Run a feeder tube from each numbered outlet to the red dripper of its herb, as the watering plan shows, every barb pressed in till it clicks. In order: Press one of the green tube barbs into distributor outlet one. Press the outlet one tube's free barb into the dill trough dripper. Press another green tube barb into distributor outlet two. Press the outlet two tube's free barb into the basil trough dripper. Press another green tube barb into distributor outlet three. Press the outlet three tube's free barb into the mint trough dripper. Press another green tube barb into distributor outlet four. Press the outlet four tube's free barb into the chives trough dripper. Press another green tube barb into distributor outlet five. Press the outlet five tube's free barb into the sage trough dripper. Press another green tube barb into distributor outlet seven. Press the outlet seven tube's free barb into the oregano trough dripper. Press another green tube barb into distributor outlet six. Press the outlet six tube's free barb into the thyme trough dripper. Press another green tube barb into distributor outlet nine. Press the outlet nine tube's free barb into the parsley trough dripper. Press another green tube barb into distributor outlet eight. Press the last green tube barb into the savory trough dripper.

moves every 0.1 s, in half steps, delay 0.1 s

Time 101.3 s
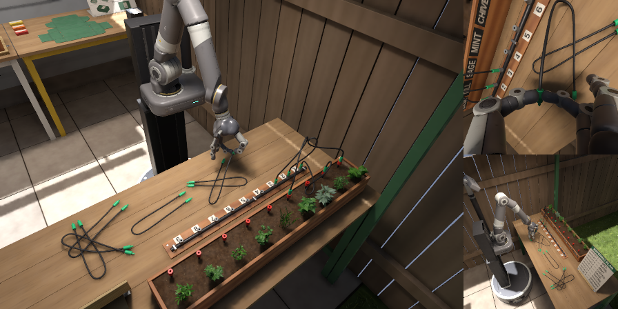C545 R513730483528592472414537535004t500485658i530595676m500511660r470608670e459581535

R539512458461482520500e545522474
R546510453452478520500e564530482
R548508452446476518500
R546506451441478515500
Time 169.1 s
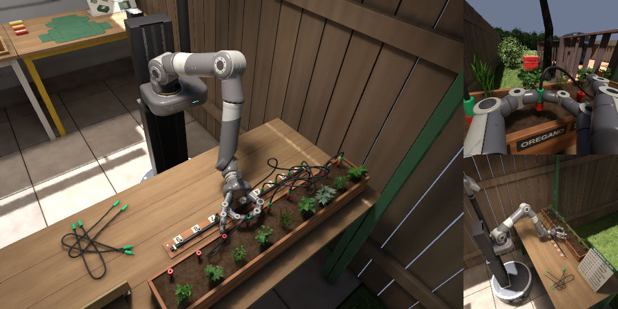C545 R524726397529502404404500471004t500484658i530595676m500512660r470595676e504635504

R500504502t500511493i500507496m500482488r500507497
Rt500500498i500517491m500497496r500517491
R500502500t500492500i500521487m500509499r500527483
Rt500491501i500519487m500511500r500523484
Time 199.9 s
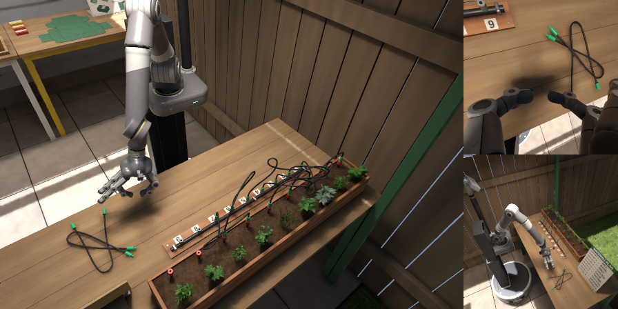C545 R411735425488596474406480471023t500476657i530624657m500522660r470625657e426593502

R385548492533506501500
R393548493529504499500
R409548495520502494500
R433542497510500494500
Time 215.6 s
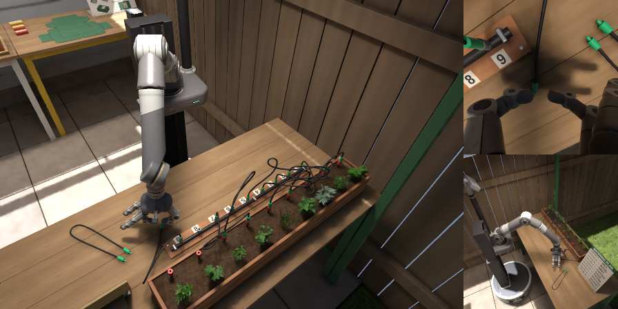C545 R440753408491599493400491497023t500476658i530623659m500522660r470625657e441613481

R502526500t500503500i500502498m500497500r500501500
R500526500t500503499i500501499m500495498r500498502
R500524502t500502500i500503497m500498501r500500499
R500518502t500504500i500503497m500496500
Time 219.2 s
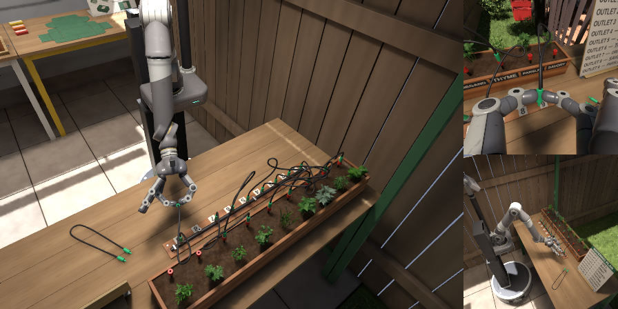C545 R462716404524547415404499473005t500483658i530618662m500511660r470618662e442593502

R535466457469496491500
R537480431475498492500t500507496i500495504m500488493r500495504
R542494409479500493500
R542510407479500493500t500508496m500487493r500496502e525566438
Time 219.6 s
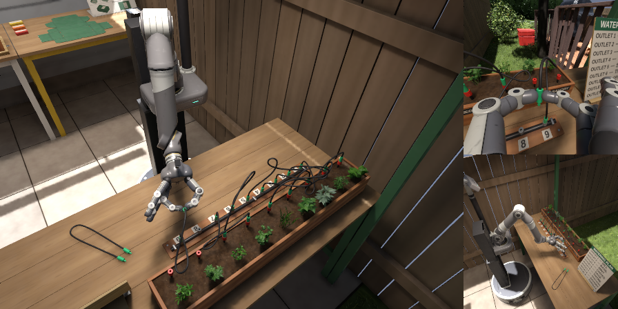C545 R470710389527528408404498471005t500483658i530613666m500511660r470613666e444601493

R540520415479500493500
R535526428479500495500t500509495m500486491r500498501
R527530437481500495500t500510495i500499500m500485491r500497502
R522534450485500494500
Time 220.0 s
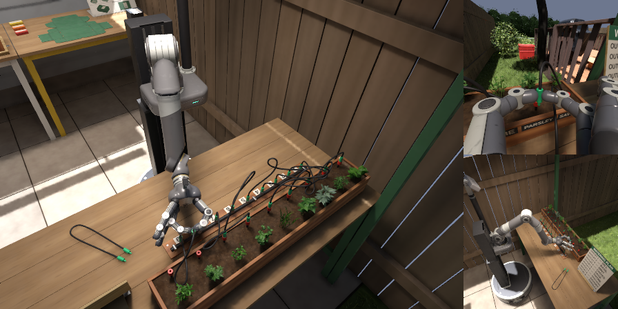C545 R478715372529512405404498471005t500483658i530611668m500511660r470610668e448617480

R517532461487500495500t500511494i500498501m500484490r500497502
R510522474i500495503m500483489r500497502
R508514483
R506506493t500512493i500495503m500481488r500497502
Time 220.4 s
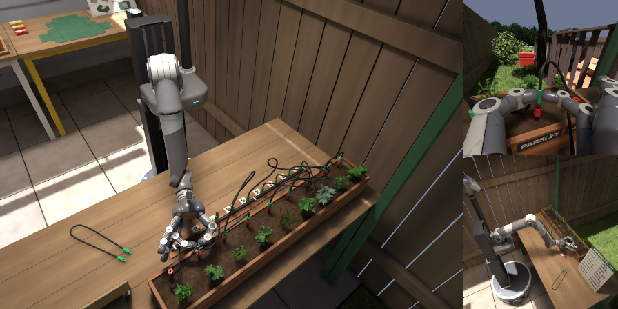C545 R481720366529506404404498471005t500483658i530607670m500511660r470606670e449627474

R502504499
Rt500513492i500497502m500480487r500497501
hold
R500500500498500500500t500514491i500497502m500479486r500497501
R498506500491500496500
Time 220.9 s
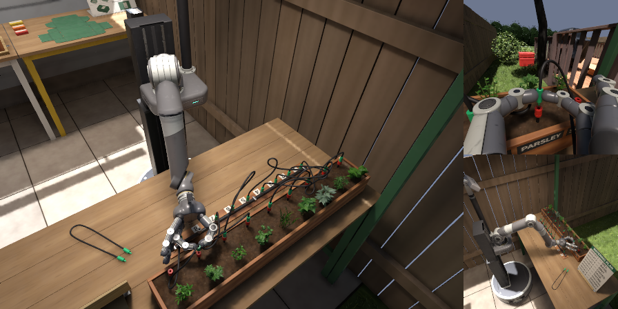C545 R482720366529506404404498471005t500483658i530604672m500511660r470603672e449628474

R498512500483500492500i500497501m500478485r500498501
R498514500487500495500
R498510500t500515490i500498501m500476484r500497502
R500508500t500517489i500498501m500475483r500497502
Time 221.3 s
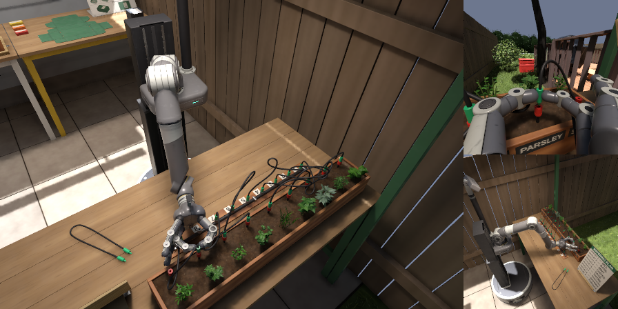C545 R481722365529497404404499471005t500483658i530600674m500511660r470601673e448635470

R500512502498500500500e507514496
R500514502496500499500i500497501m500474482r500497501
R500516502
R498522501t500518488i500497501m500473481r500497501
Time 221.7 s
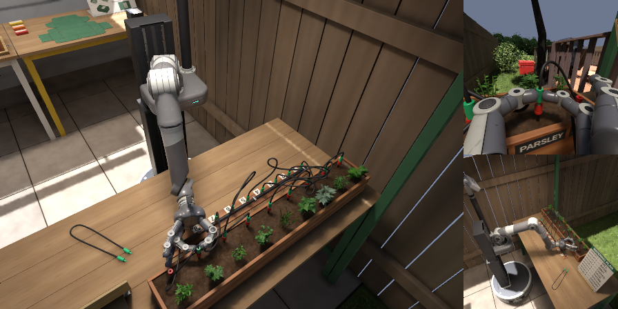C545 R481724366529495404404499471005t500483659i530598675m500511660r470597675e448637469

R498526501
R497530503
R497534503
R498532501
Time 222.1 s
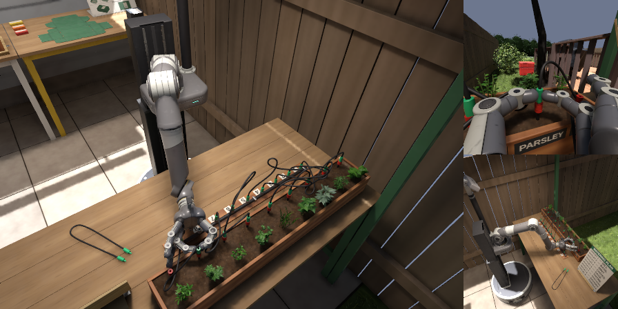C545 R481725366529494405404498471004t500483659i530596675m500511660r470595676e448639468

hold
hold
R498516501
R498506501
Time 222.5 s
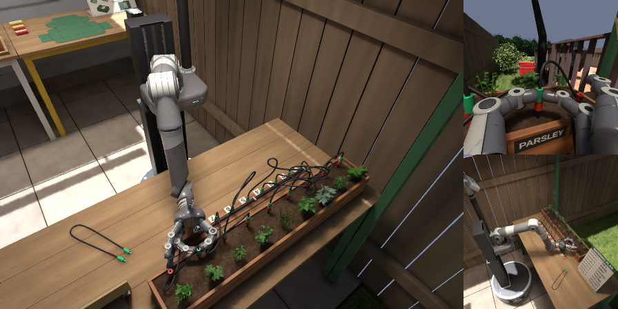C545 R481725366529494405404498471004t500483659i530596675m500511660r470595676e448639468

R498504501t500512492i500507497m500481488r500507497
Rt500501498i500519489m500498496r500520489
R500502502t500493500i500523486m500510499r500523486
Rt500491501i500520487m500512500r500523484
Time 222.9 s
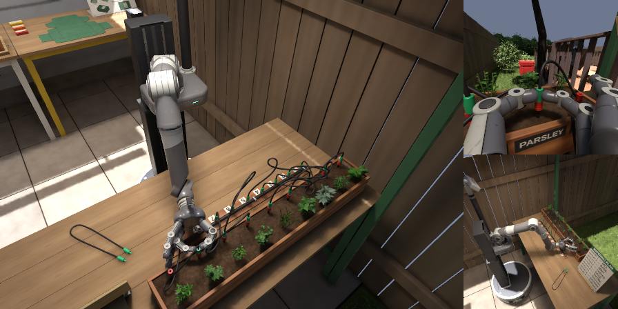C545 R481725366529495404404499471005t500483658i530607670m500511660r470607670e448638469

R497504503t500491500i500514490m500513501r500518486
R496504507t500495499m500506501r500513488
R496500516t500499499m500501500r500508492
R495492523
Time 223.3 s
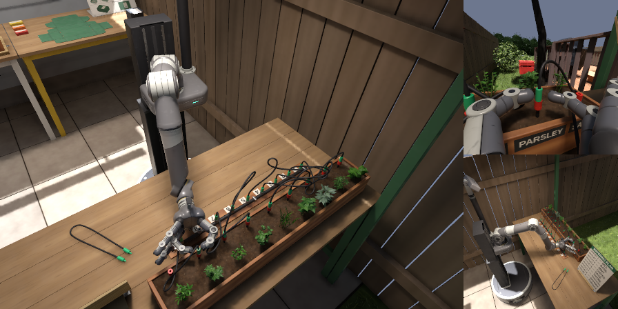C545 R481725367529495404404498471025t500475658i530623658m500523660r470627655e447637469

R489476528506502499500
R487456528512502503500r500499500
R486440534517500506500r500496504
R481436545523500507500r500496504
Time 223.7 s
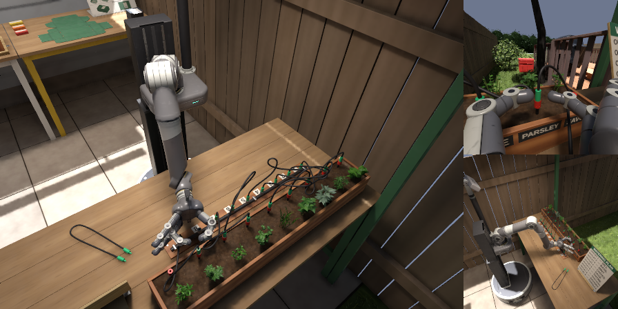C545 R478719373528502404404499472024t500475658i530623658m500522660r470628654e446623476

R471444561529500509500r500499501e499382584
R463456578535500510500e494386595
R456470592540500511500e486392605
R451484597540500511500
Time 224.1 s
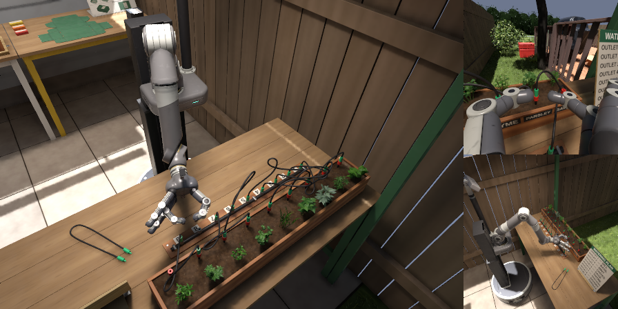C545 R472708388528525407404499471024t500475658i530623658m500522660r470624658e445598496

R442500581531500507500
R433514556523500499500
R422528527528504494500
R412538506540512495500
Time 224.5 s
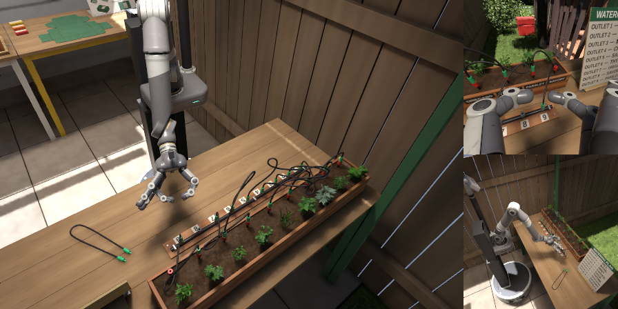C545 R458709404526546415404504472024t500475658i530623658m500522660r470624658e436589507

R414542490544524496500
R420544481545536494500
R428542475543544494500
R433540470539546493500
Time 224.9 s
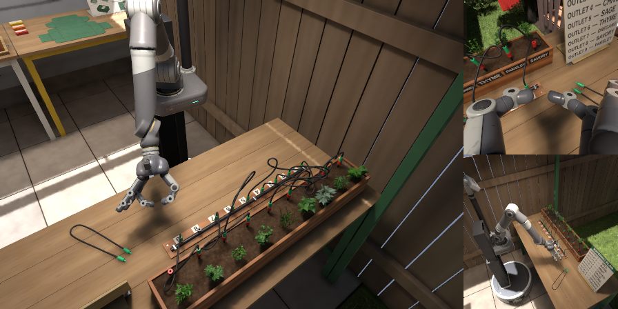C545 R440719402513570430401515496024t500475658i530623658m500522660r470624658e431590505

R440542467537548492500i500502498
R439544463537550492500
R446544459535550490500
R448544457535550490500e489560434
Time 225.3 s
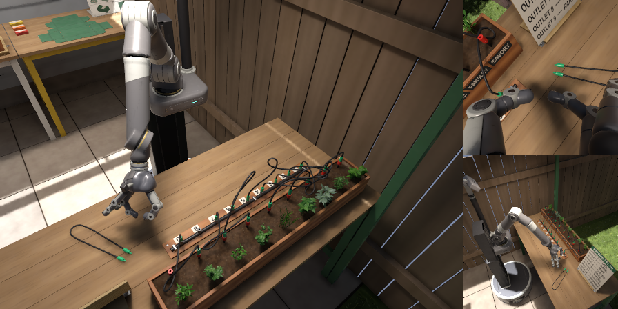C545 R425729394496587450409517537024t500475658i530623659m500522660r470624658e428598494

R452542458535550490500
R458540459533550489500
R467538464532546487500
R471534465528544486500
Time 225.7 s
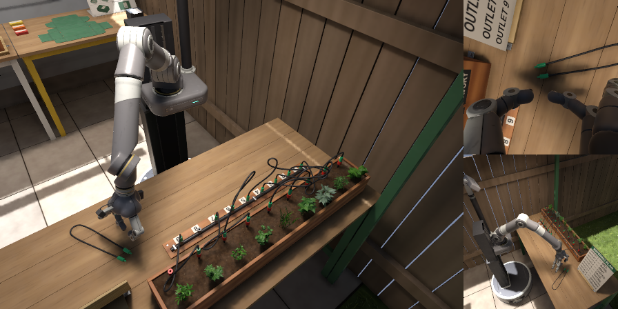C545 R415739386491597478432510573024t500475658i530623659m500522660r470624658e426616479

R475530467526546486500
R478528470522546485500
R484528472518546486500
R486530474517544490500
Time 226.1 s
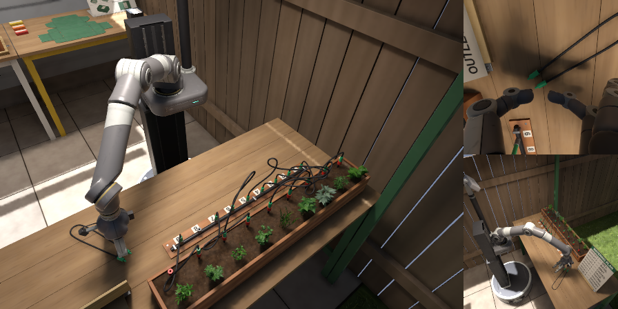C545 R410746379499600499463500593024t500475658i530623659m500522660r470624658e423638468

R490530479512536493500
R495526486507524497500
R497516493502512500500
hold
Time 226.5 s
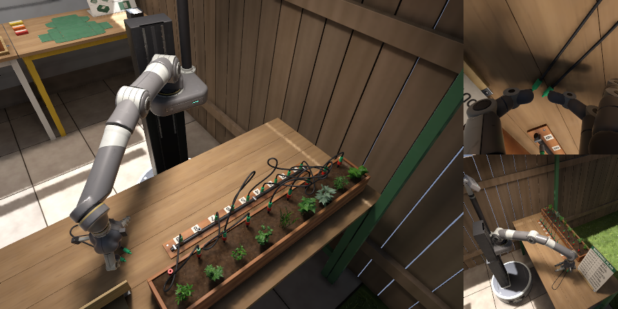C545 R409752376504600508486493599024t500475658i530623659m500522660r470624658e421655464

hold
hold
R500520498501498502500
R502538499503496507500
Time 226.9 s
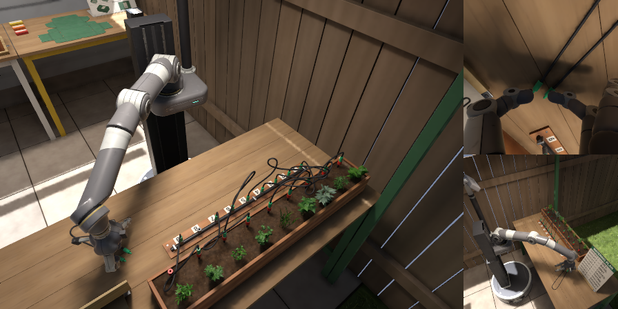C545 R408752375503600507487493599024t500475658i530623659m500522660r470624658e421657463

R504540499501496504500
R502526499t500504500i500502498m500496500r500501499
R500514500t500505500
R500510500m500496500
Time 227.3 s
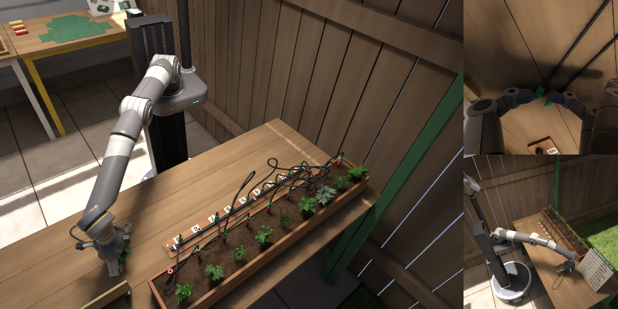C545 R409760375501600509485492598021t500477658i530622659m500521660r470624658e422662463

R500506500t500504500m500495500
R500502500t500503500
Rt500503500m500495500
Rt500499499m500499500
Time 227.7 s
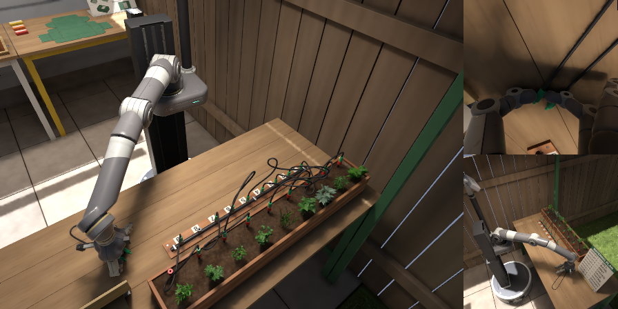C545 R409761375501600508485492598012t500481658i530622659m500516660r470623659e422662462

Rt500505496i500501499m500491495r500499500
Rt500511493i500497502m500482489r500496503
Rt500515490i500494505m500476484r500493506
R500498500t500514492i500492506m500479487r500493505
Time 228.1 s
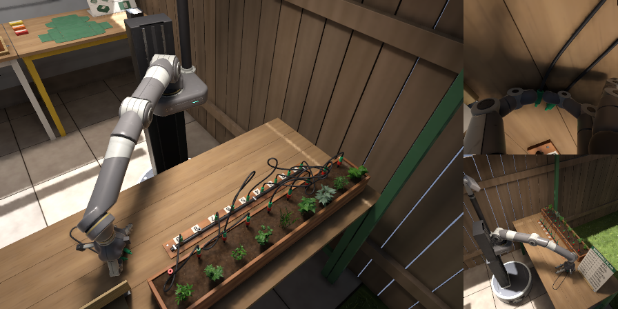C545 R409761375501600508485492598006t500483656i530618663m500512658r470617663e422662462

R500492500t500515492i500494504m500477486r500495504
R500482500i500496503r500495503
R500472500t500516492i500499501m500476485r500494504
R500468500t500516491m500476484
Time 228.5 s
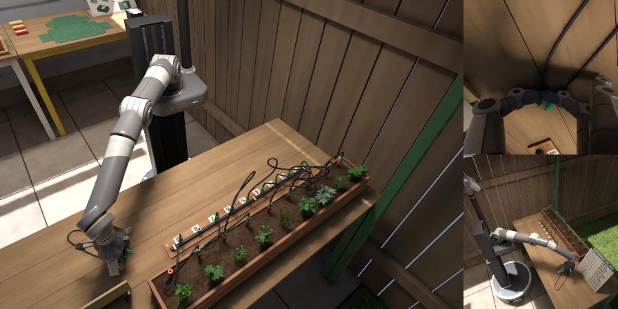C545 R409758375501600508485492598005t500484657i530607671m500512659r470610669e422659463

R500478500m500475483r500494504
hold
hold
hold
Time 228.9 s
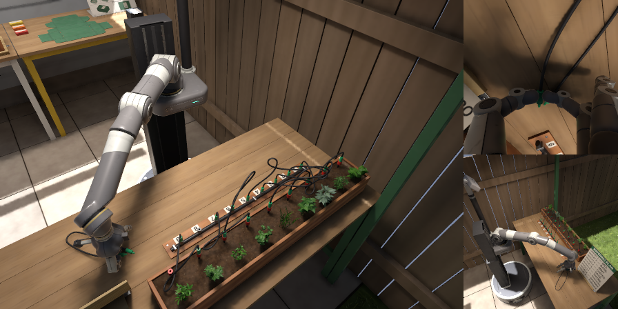C545 R409755375501600508485492598005t500484657i530609670m500513660r470604673e423658463

R494468501i500499500r500501499
R487434501500498500500
R481402504500496500500i500499500r500500499
R479386510502494500500i500495503r500498501e490440516
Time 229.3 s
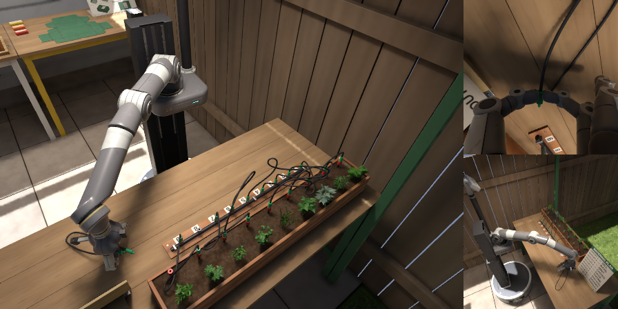C545 R407745375501600508484492598005t500484657i530607670m500513660r470604672e422650464

R479374511502492500500i500493504r500496502e487434522
R479372518502490500500m500475482r500495503e491434522
R479370520500490500500e496436524
R482372523502488500500t500515491i500497501r500497501e498444526
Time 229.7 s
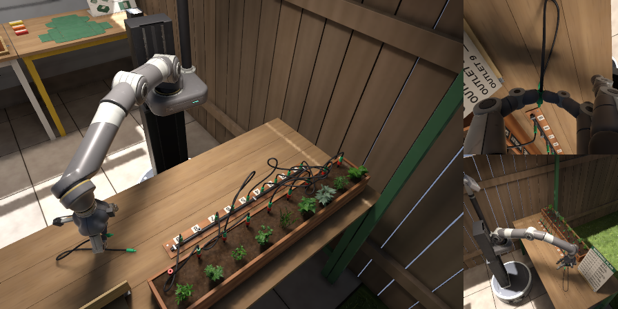C545 R402717378500600508477492597005t500485657i530601674m500513660r470600675e420634470

R487374528502486500500e500444527
R490376535501484502500i500497501e505438532
R500378545501480504500i500496501r500497501e512424544
R510378554500478508500e522412556
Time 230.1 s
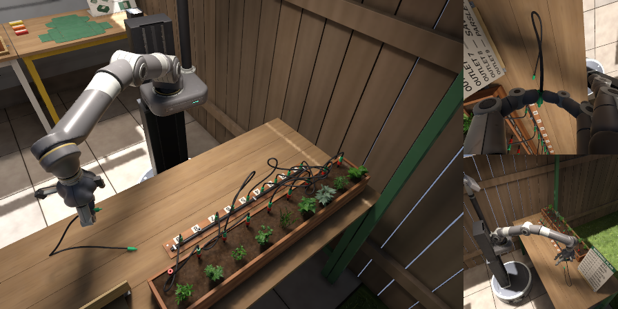C545 R399689385498600507466493594005t500485657i530598675m500513660r470597675e421618478

R518382562498476510500
R525388568498476510500
R530392573497474512500
R536396576497472512500
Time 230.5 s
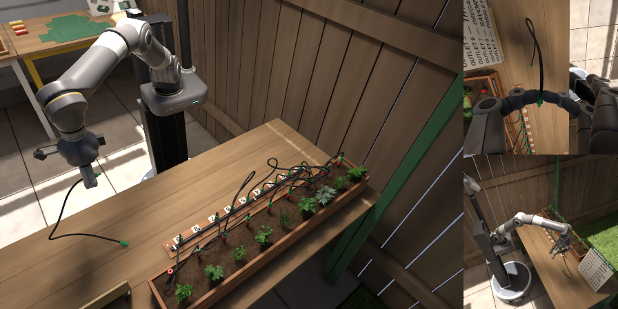C545 R404664398490599503450492586005t500485658i530594676m500513660r470595676e428597496

R543408582495470511500
R546424585495468511500
R549456579496470509500
R551492571497474505500
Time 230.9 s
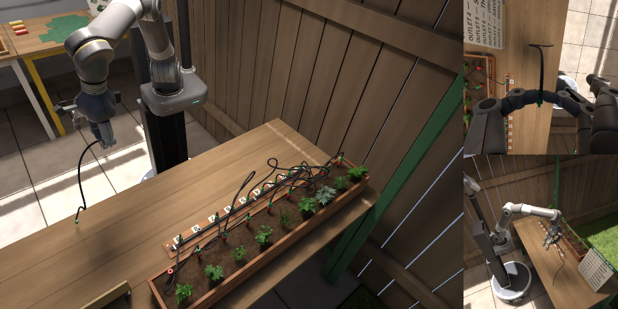C545 R413645416482598494432492573005t500485658i530595676m500513660r470595676e433581521

R552536568496476501500
R556572567495476497500
R553592564493478494500
R550602557492480492500
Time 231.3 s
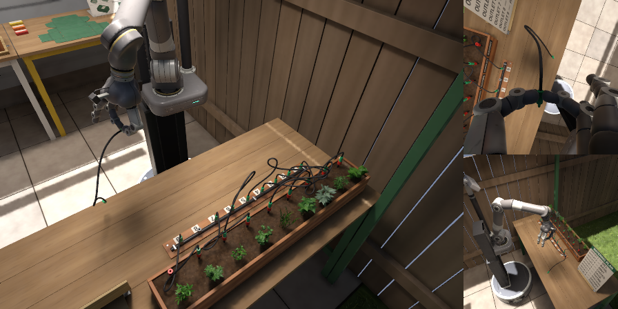C545 R425656431484598486419495559005t500485658i530595676m500513660r470595676e433576540

R546610550492484490500
R541614544492488490500
R537616535490492489500
R531616526488496489500
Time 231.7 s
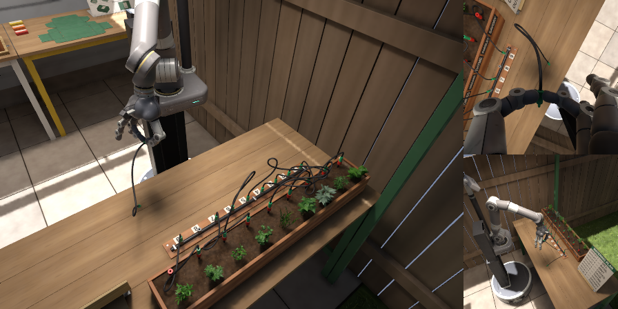C545 R435681441492597479413504549005t500485658i530595676m500512660r470595676e433575546

R530620513486500489500
R530624503485500486500
R532624493483500486500
R532618485482502488500m500474481
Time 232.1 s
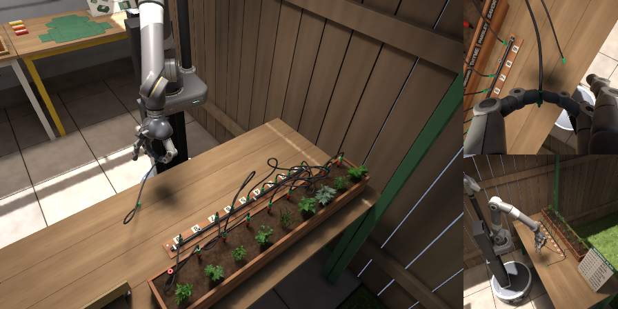C545 R442709444501595469413517547005t500485658i530595676m500512660r470595676e435577535

R534600479481504494500
R538578470480502499500
R545548457476488505500
R546526445471474512500
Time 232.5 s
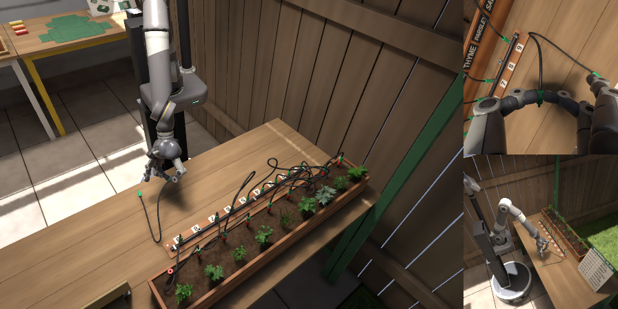C545 R451729438504590456414526544005t500484658i530595676m500512660r470595676e443583518

R545514441466466515500
R545510439463458516500
R543508438460454513500
R541508440459454507500e515544438
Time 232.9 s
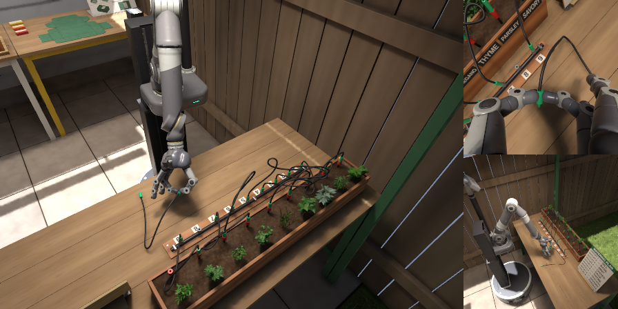C545 R461732425511577437403523511005t500484658i530595676m500512660r470595676e451590508

R540508442456458502500e511554429
R540510444454460502500
R537512447455466500500
R534514450454474495500
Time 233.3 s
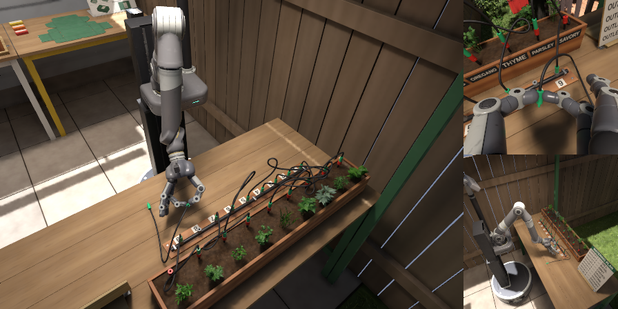C545 R470733412531555422405517474005t500484658i530595676m500512660r470595676e452603492

R528518457454486493500
R525524463454498495500
R521528470453508499500
R516532477456514502500
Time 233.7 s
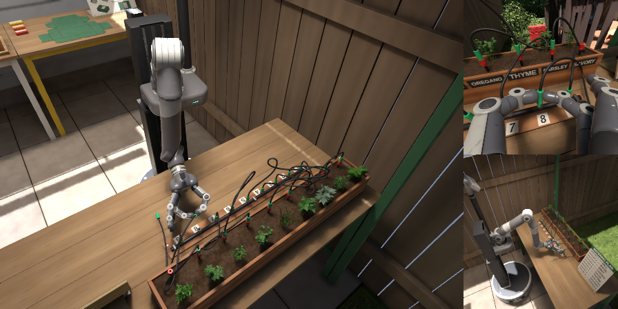C545 R477737404538526411408508462005t500484658i530595676m500512660r470595676e453624476

R512528484466514504500
R507522489474512504500e505574470
R503512495484508500500
hold
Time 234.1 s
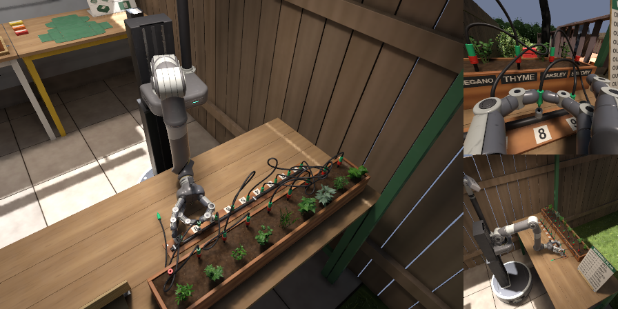C545 R479742401530506405405497470005t500484658i530595676m500512660r470595676e454640469

R499500498
hold
hold
hold
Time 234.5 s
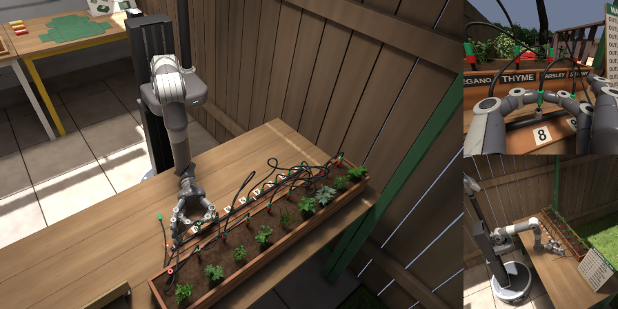C545 R479742401529504404404498471005t500484658i530595676m500512660r470595676e453640469

hold
hold
R500506500
R500512498498500500500
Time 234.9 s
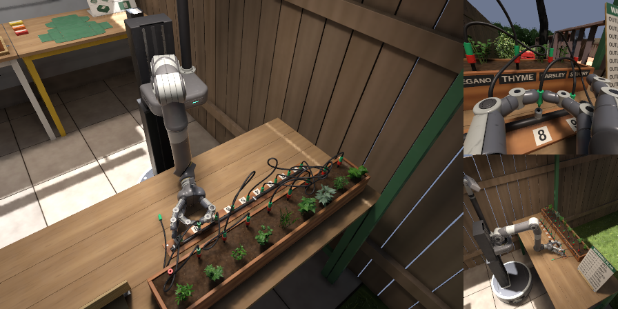C545 R479742401529504404404498471005t500484658i530595676m500512660r470595676e453641469

R500514498
R500510500
R500510502
R500510502
